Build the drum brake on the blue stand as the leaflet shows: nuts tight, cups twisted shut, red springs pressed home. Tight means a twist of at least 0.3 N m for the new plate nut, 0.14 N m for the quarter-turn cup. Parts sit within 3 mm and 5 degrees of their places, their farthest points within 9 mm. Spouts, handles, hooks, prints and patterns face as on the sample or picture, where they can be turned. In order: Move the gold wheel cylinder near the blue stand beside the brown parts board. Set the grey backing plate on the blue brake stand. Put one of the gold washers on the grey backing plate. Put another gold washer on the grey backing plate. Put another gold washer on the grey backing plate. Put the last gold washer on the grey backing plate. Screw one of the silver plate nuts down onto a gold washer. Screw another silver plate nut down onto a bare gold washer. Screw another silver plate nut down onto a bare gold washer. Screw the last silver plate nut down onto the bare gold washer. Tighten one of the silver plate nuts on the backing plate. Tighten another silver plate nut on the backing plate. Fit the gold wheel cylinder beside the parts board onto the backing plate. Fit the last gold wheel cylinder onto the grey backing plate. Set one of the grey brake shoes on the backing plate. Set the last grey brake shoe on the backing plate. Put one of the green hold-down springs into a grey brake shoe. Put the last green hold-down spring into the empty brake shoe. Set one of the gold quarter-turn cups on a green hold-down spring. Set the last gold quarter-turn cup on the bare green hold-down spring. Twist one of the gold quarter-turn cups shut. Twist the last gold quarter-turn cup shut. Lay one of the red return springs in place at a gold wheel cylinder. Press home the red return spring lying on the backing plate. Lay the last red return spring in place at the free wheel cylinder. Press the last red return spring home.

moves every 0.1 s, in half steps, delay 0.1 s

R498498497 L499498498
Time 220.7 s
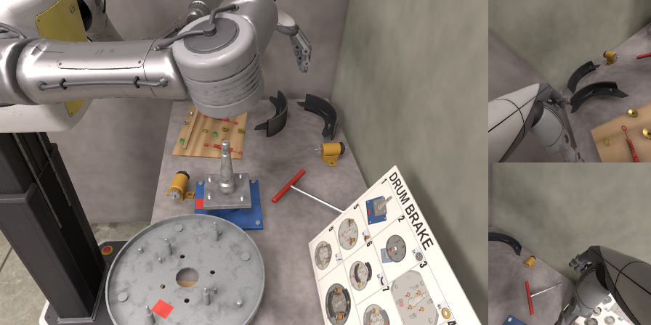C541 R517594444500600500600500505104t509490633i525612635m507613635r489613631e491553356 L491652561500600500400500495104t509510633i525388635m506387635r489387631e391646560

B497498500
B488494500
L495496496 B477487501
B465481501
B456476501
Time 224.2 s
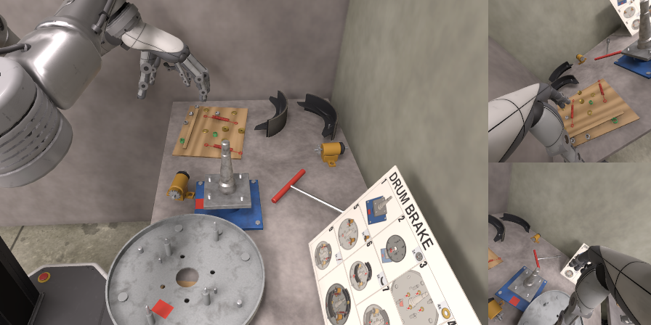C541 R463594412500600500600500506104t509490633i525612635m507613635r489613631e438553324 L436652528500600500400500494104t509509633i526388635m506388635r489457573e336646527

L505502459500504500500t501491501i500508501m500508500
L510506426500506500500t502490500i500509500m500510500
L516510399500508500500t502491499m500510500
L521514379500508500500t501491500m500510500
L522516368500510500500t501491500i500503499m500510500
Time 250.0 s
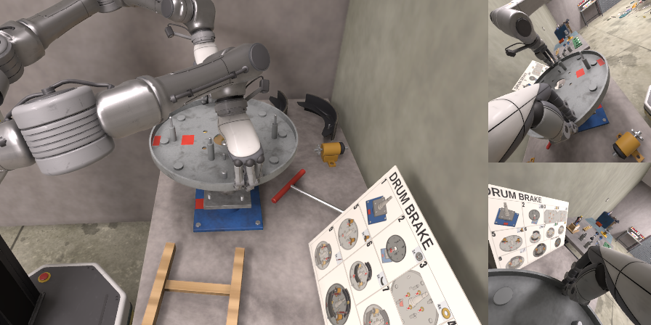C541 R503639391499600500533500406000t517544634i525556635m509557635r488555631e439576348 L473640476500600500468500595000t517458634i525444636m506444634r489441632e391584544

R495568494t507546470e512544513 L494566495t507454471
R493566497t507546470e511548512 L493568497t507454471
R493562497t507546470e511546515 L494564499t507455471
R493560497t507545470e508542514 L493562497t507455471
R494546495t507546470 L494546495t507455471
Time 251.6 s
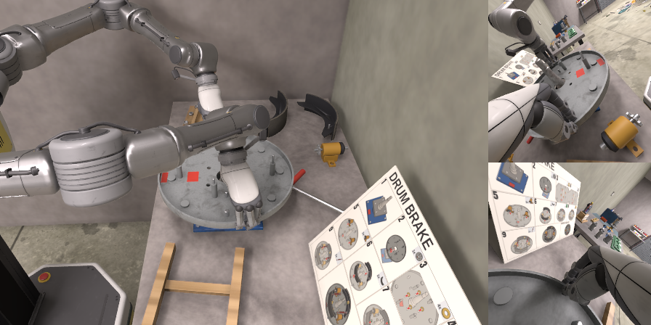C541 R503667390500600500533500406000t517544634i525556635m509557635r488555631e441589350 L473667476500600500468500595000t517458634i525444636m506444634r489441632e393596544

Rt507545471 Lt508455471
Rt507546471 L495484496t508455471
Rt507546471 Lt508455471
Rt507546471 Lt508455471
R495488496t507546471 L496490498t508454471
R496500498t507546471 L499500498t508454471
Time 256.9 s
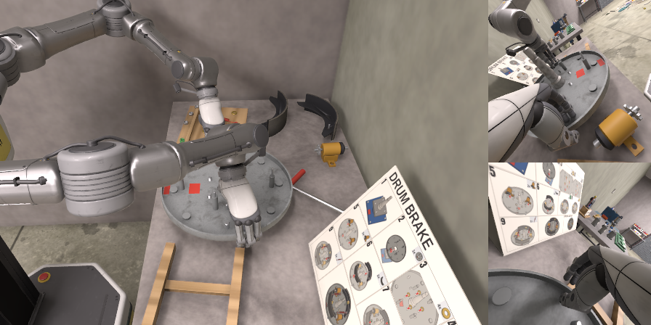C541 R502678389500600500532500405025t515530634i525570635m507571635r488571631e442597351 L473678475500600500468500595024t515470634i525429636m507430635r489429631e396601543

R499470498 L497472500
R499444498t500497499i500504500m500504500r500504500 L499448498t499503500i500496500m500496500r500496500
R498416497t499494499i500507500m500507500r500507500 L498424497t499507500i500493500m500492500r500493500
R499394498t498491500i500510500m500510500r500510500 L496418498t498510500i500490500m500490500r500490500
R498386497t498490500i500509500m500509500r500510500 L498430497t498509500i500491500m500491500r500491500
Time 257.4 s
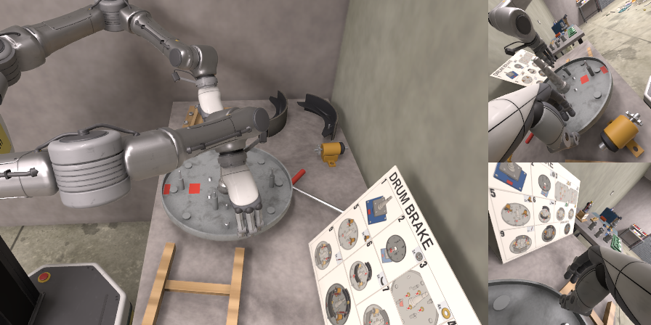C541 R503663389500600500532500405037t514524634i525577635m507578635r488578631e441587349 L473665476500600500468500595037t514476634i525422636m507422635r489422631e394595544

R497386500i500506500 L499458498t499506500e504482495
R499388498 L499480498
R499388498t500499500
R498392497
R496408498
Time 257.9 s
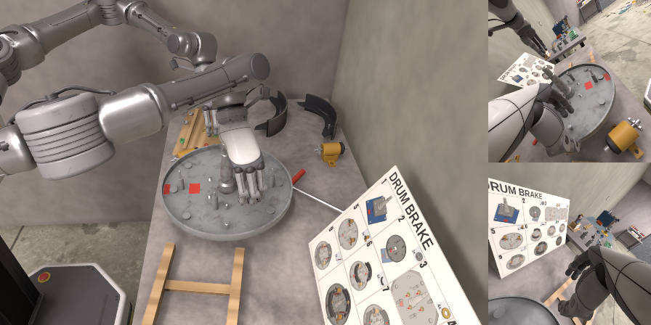C541 R503634390500600500532500405050t513518634i525583635m507583635r488584631e437572349 L473660476500600500468500595049t513482634i525417636m507417635r489416631e393592543

R498432497
R498460497
R498482497
hold
hold
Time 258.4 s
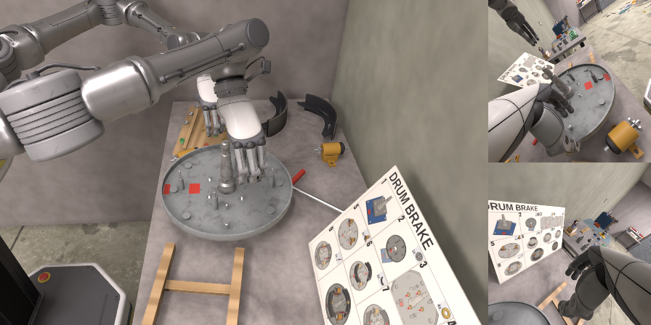C541 R502624390500600500532500405050t513518634i525583635m507583635r488584631e436567350 L473660476500600500468500595049t513482634i525417636m507417635r489416631e393592543

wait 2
L499498498
R499502498 L502500499
R502502499
hold
R498498497
hold
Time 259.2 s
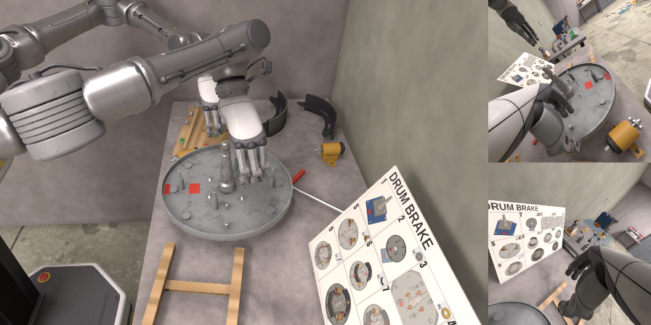C541 R503625390500600500532500405050t513518634i525583635m507583635r488584631e436568350 L474660476500600500468500595049t513482634i525417636m507417635r489416631e394593543

Ri500501500
Rt502510501i501512500m500505502r500501500
Rt506534498i502536495m499526503r500512501
Rt511560488i503557480m499551496r498536498
Rt515573468i502550475m498566480r495555486
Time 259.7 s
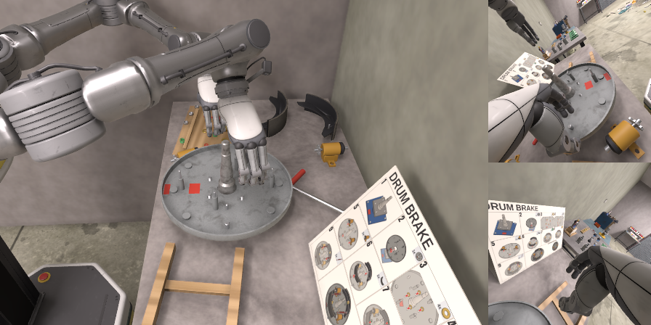C541 R503625390500600500532500405050t517539634i527610633m507601638r488593632e436568350 L474660476500600500468500595049t513482634i525417636m507417635r489416631e394593543

Rt512554468i501528482m498547479r493554475
Rt507528478i500511491r495533478
Rt502508492i501508492m500510490
Rt501503497i501505494m500507492r499504495
hold
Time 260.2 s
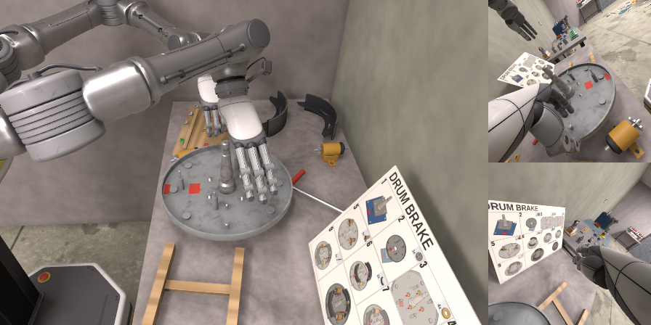C541 R503625390500600500532500405038t530604602i529653607m505662614r481655607e436568350 L474660476500600500468500595049t513482634i525417636m507417635r489416631e394593543

R496502501503500500500
R494510509508500501500
R492520520518500501500
R487530534527502503500
R482538547538504505500e511530485
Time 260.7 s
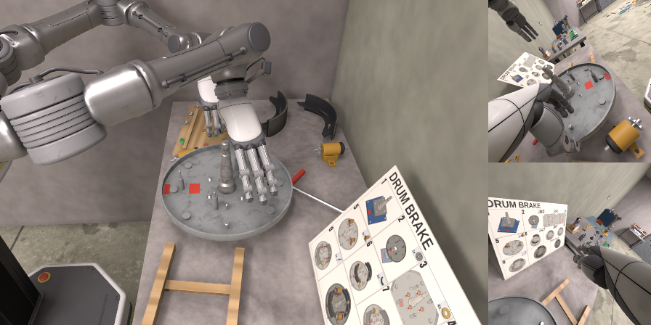C541 R502629395498599511531511406039t531605601i529655605m505665610r481656605e437571348 L474660476500600500468500595049t513482634i525417636m507417635r489416631e394593543

R479542562547508508500e510532483
R472538574560514511500e512538476
R466528586568520515500e510548466
R464514593576526519500e509556459
R463494596583534526500e509564454
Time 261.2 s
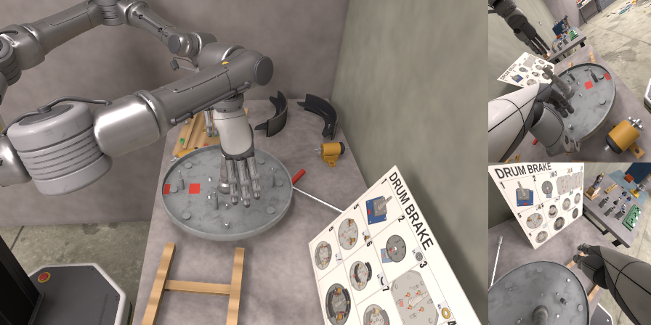C541 R495637414494584554518554418039t531605601i529655605m505665610r481656605e439580340 L474660476500600500468500595049t513482634i525417636m507417635r489416631e394593543

R470466591592544535500e506572444
R479438580595554545500e502578442
R494410556597562555500e498578440
R514390527598568567500e491582433
R537374490599570579500e488588432
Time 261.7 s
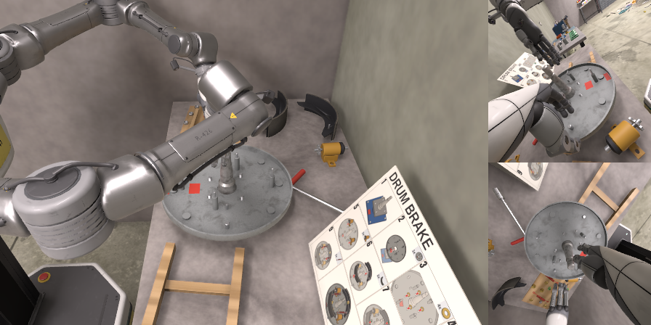C541 R493617437518513598457590496039t531605601i529655605m505665610r481656605e439597325 L474660476500600500468500595049t513482634i525417636m507417635r489416631e394593543

R561368451599570589500e482588434
R580372412602568596500e473592433
R594386377602564599500e467588435
R600408348599558599500e464584440
R597434328595554597500e461582447
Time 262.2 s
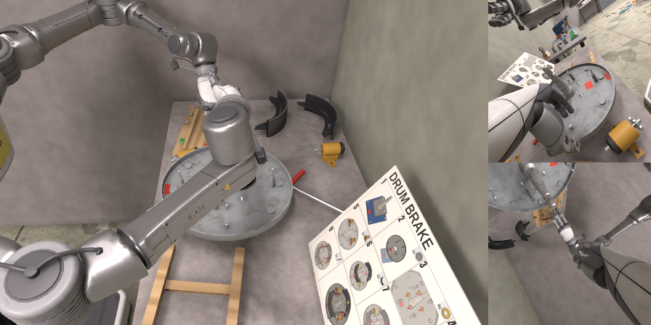C541 R513588417571481567434513574039t531605601i529655605m505665610r481656605e432616307 L474660476500600500468500595049t513482634i525417636m507417635r489416631e394593543

R587470321588550594500e459582453
R572508324578546594500e458576459
R551542342566538591500e460566465
R530570367550530590500e464560474
R511590396532524585500e471550484
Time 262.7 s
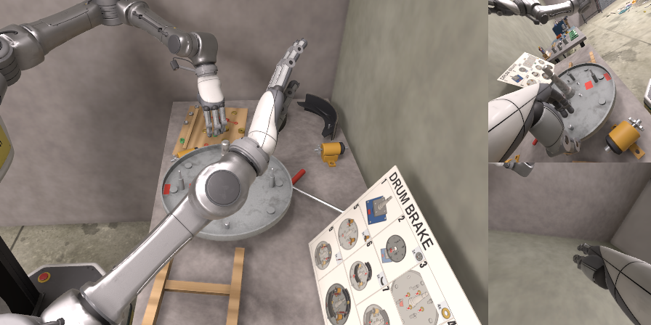C541 R534592371591528531502423564039t531605601i529655605m505665610r481656605e421631295 L474660475500600500468500595049t513482634i525417636m507417635r489416631e394593543

R494606428514514581500e481534491
R489608451500506574500e493518500
R484604472486498569500e508500511
R479594485474490563500e522482521
R475580493467482554500e530472528
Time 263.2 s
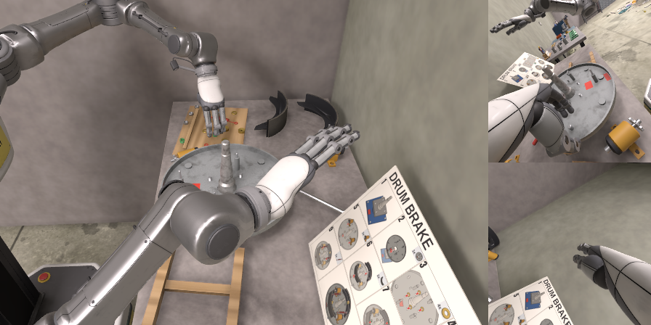C541 R531621359556579525550443565039t531605601i529655605m505665610r481656605e420634295 L474660475500600500468500595049t513482634i525417636m507417635r489416631e394593543

R472564498465474547500e534462533
R466550500466468542500e536456536
R462534503470466537500e535456539
R460522502474464532500e534458540
R458510501478464528500e531456536
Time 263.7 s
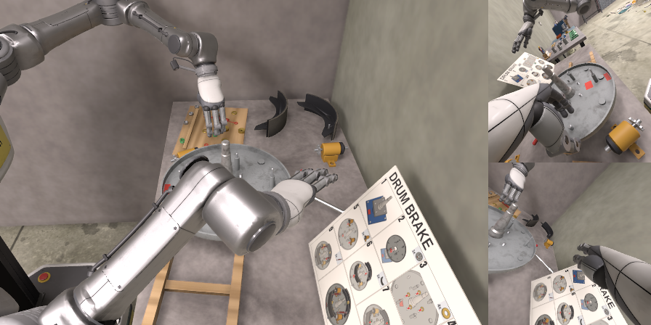C541 R522634358523597511544479587039t531605601i529655605m505665610r481656605e428625302 L474660475500600500468500595049t513482634i525417636m507417635r489416631e394593543

R458502501482466523500e527462534
R463496500485470521500
R467494499490474517500
R473492497492478513500
R479494498494484509500
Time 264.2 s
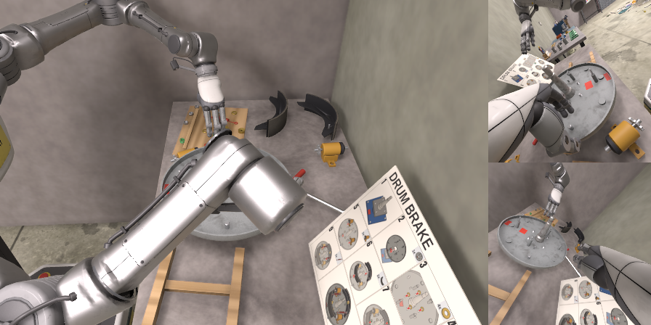C541 R512635358503600501517498598039t531605601i529655605m505665610r481656605e432617308 L474660476500600500468500595049t513482634i525417636m507417635r489416631e394593543

R487494499497490507500
R492496499500494503500
hold
hold
hold
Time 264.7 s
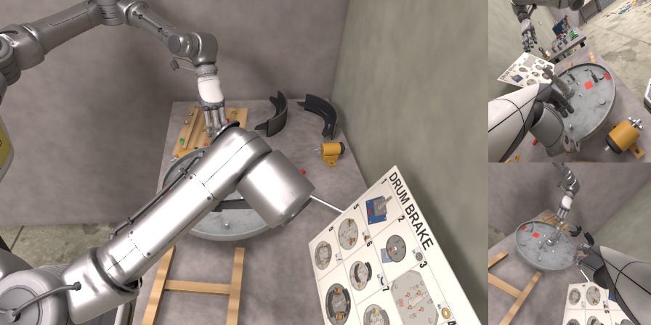C541 R510634358500600500512500599039t531605601i529655605m505665610r481656605e433616309 L474660476500600500468500595049t513482634i525417636m507417635r489416631e394593543

Lt500501500i500498500
Lt499507501i498491501m499510496r500506498
Lt497517501i495481501m499527478r499524487
Lt496523500i494478500m500534457r500537466
Lt497520498i494482497m500521459r500530451
Lt498512498m501508474r502515460
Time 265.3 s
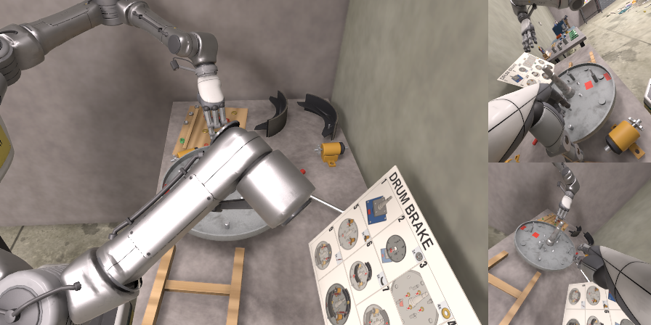C541 R510634358500600500512500599039t531605601i529655605m505665610r481656605e433616309 L474660476500600500468500595068t509505634i519391636m506452594r488454595e394593543

Lm501503490
Lm501501493r501501493
Lr500499495
R497508502 L496498508500492500500t500497501i499500500m500499497
R492528506 L494502522500476500500t501493501i499504500
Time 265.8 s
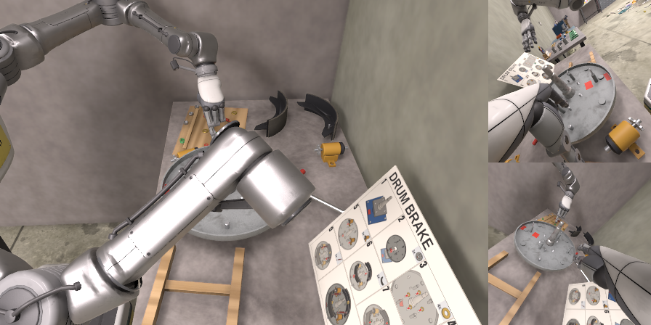C541 R510635358500600500512500599039t531605601i529655605m505665610r481656605e433616309 L474660476500600500466500594070t509510633i517393636m507453580r489456572e393592544

R489556513 L492506540500458500500t501490501i499507500
R486580518 L490508554500442500500t502490500i500509499
R484600522 L489508563500434500500t501491499i500509498
R482614523 L487508564499432498500t502491497i500509495
R482616523 L489508563499432498500t502491494i500509492
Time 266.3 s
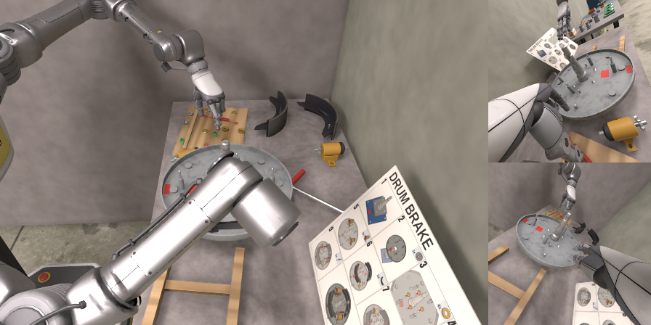C541 R507656363500600500512500599039t531605601i529655605m505665610r481656605e429630308 L472662490499600500425500567047t511494633i516408634m507453580r489456571e380589551

R484610522 L489510563500432500500t502490492i500509491
R489592515 L489510563502430499500t502490491i500509493
R491570509 L489512563502430499500t502490494i501509496
R496546501 L490512561502432499500t502491497i501504499
R497530500 L490512561500432500500i500503500e489510505
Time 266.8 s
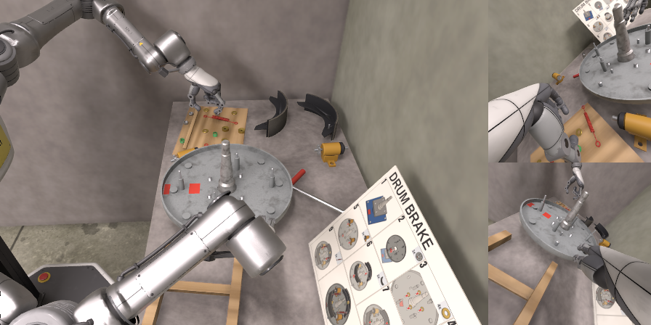C541 R505678366500600500512500599039t531605601i529655605m505665610r481656605e425642309 L469665506499600500401499512024t515478622i517422624m507453580r489456571e370592555

R497522500 L490514564500432500500t499501503i500503499
R497518500 L490516564502432499500t499493501i502515495m500500498r500500498
R499514498 L490518564502430499500t499505499i500502500m500500501r500501500
L490518561502430499500t500502498m500500501r500500501
Rm500500501 L490520561501430502500t500501498r500500501
